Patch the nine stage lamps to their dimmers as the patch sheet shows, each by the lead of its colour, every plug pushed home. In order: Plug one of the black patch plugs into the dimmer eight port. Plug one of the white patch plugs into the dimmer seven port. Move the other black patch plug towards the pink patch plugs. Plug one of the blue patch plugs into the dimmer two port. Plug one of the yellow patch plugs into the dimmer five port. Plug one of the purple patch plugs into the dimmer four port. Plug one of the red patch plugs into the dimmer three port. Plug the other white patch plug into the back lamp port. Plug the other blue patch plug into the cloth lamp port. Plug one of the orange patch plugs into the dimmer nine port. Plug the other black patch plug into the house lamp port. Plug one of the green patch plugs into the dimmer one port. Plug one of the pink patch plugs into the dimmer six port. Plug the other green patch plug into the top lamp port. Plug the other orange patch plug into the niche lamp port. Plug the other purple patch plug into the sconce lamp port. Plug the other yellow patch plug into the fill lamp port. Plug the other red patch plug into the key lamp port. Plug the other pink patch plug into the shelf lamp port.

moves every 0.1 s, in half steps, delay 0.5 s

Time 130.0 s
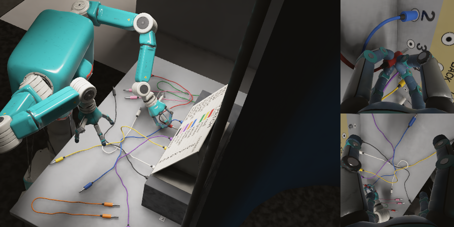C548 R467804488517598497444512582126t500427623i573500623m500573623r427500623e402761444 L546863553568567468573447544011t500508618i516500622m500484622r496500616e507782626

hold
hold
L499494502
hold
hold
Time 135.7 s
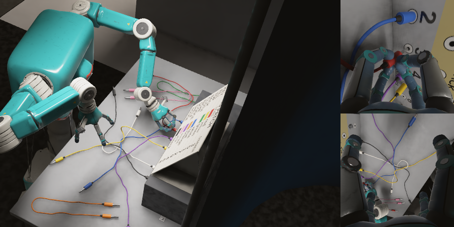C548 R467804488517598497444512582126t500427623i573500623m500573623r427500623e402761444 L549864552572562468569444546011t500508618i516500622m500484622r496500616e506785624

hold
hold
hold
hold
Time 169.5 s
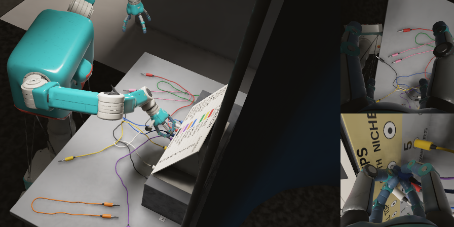C548 R546848528567568470485552584009t500493617i517500622m500515621r496500615e481771492 L497804660517599497581488557126t500573623i573500623m500427623r428500623e450760723

hold
hold
hold
hold
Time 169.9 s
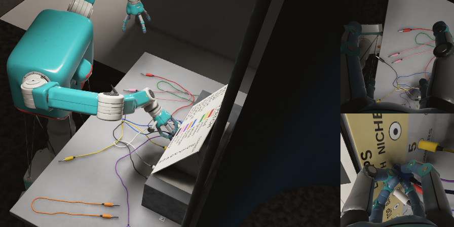C548 R548848527567568470484552584008t500493617i517500622m500515621r497500615e481772492 L496804661517598497581488557126t500573623i573500623m500427623r428500623e450760723

hold
hold
hold
hold
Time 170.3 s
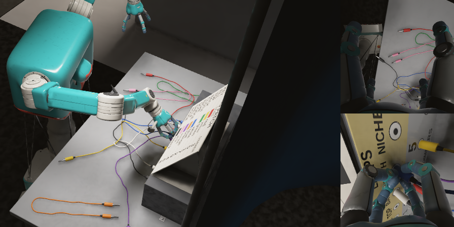C548 R548848527567569470484552584008t500493617i517500622m500515620r497500615e481772492 L496804660517598497581488557126t500573623i573500623m500427623r428500623e450760723

hold
hold
hold
hold
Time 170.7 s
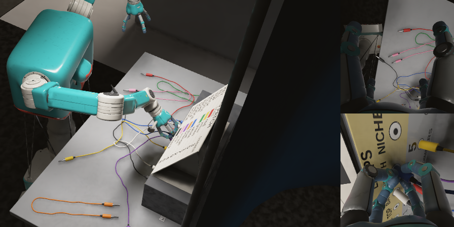C548 R548848527567569470484552584008t500493617i517500622m500515620r497500615e481772492 L496804660517598497581488557126t500573623i573500623m500427623r428500623e450760723

hold
hold
hold
hold
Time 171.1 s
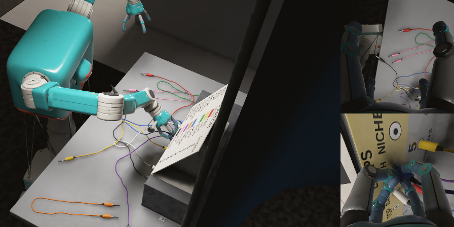C548 R548848527567569470484552584008t500493617i517500622m500515620r497500615e481772492 L496804660517598497581488557126t500573623i573500623m500427623r428500623e450760723

hold
hold
hold
hold
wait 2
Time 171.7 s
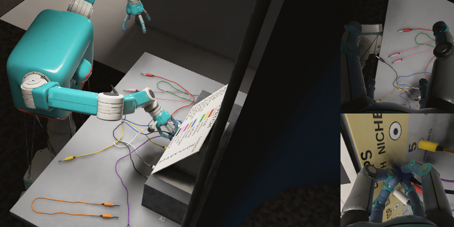C548 R548848527567569470484552584008t500493617i517500622m500515620r497500615e481772492 L496804660517598497581488557126t500573623i573500623m500427623r428500623e450760723

hold
hold
hold
hold
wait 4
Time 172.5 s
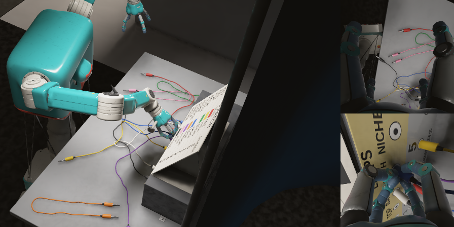C548 R548848527567569470484552584008t500493617i517500622m500515620r497500615e481772492 L496804660517598497581488557126t500573623i573500623m500427623r428500623e450760723

hold
hold
hold
hold
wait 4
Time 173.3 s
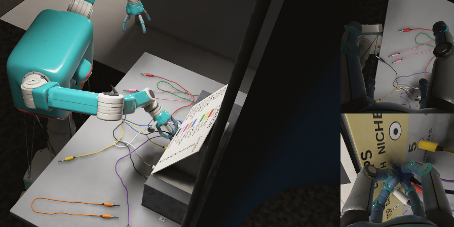C548 R548848527567569470484552584008t500493617i517500622m500515620r497500615e481772492 L496804660517598497581488557126t500573623i573500623m500427623r428500623e450760723

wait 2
R508494492t500506496i473500483m500476485r510500494
R498494495t500497501i485500492m500488494r498500501
R494490499t500486505i502500500m500504501r484500507
R488484503t500481506i509500502m500511503r477500508e497484503
R472470510i510500501m500512502
R457456514t500491502i509500501m500510501
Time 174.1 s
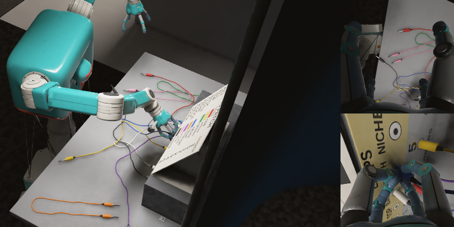C548 R548848527567568470485552584009t500493617i517500622m500515621r496500615e481772492 L497804660517599497581488557126t500573623i573500623m500427623r428500623e450760723

R450444505499496502500t500497500i504500500m500504500
R449442493499494502500i501500500
R466460492i499500500m500499500
R486482498
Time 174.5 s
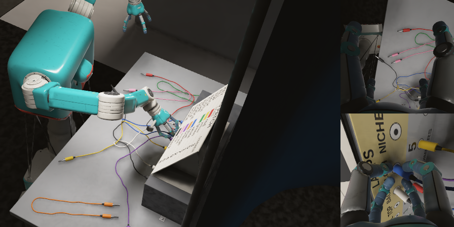C548 R545845528567567470486552584034t500476623i524500623m500523623r478500622e480768492 L497804660517599497581488557126t500573623i573500623m500427623r428500623e450760723

hold
hold
B500500499
B500500490
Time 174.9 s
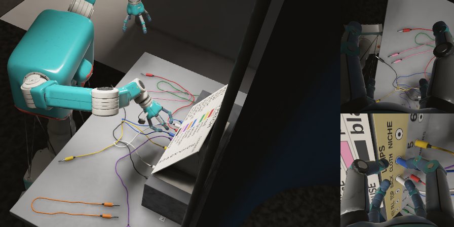C548 R535835528568568471483552584041t500473623i527500623m500527623r473500623e476760487 L497804660517599497581488557126t500573623i573500623m500427623r428500623e450760723

B500500473
R499498497 B500500455
L499496497 B501499443
R499498497 L502498496 B501497438
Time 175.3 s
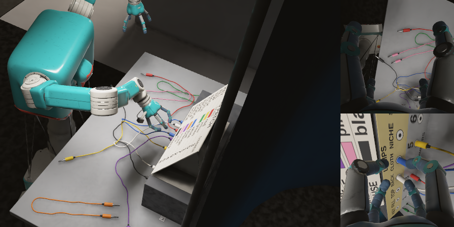C548 R535835528567568471483552584041t500473623i527500623m500527623r473500623e475760488 L497804660517599497581488557126t500573623i573500623m500427623r428500623e450760723

B501496440
B500494450
B500492467
B500490484
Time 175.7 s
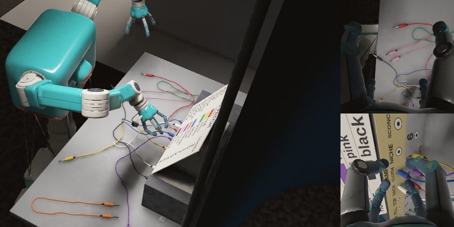C548 R528835516564568464493552585040t500473623i527500623m500527623r473500623e465760482 L505804651516599495587488548126t500573623i573500623m500427623r428500623e465760719

R501498503 L498496504
hold
hold
hold
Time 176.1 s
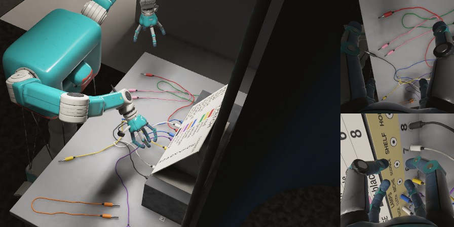C548 R517835500558568455505552585040t500473623i527500623m500527623r473500623e449760476 L515804637515599493593488534126t500573623i573500623m500427623r428500623e485760710

R500496500
hold
hold
hold
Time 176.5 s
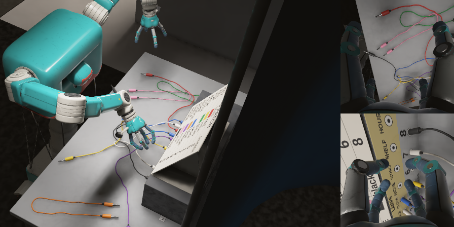C548 R518835500558568455506552585040t500473623i527500623m500527623r473500623e449760476 L515804638515599493593488534126t500573623i573500623m500427623r428500623e486760710

hold
R466482477501490503500 B500500500
R434470452502480505500
R418472434502474505500
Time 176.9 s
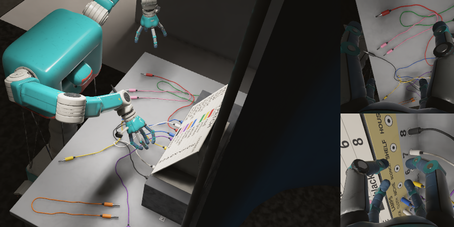C548 R518835500558568455506552585040t500473623i527500623m500527623r473500623e449760476 L515804638515599493593488534126t500573623i573500623m500427623r428500623e486760710

R418484432502474505500
R422494429503474503500e373498432
R425502426501474503500
R424510424501474503500
